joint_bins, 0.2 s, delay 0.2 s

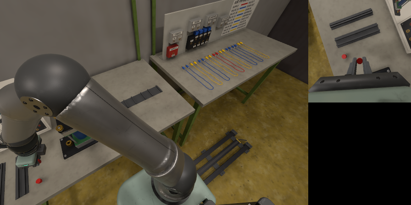R joints -41 32 8 105 12 25 -39, 401 448 77, 9 34 -94, 97 -25 0, 17. Torso joints 534. Base. Camera -3 110 679, 53 -33 -78, -53 -85 0

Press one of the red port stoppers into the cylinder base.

136 105 136 155 132 127 122 0 128 128 128 128
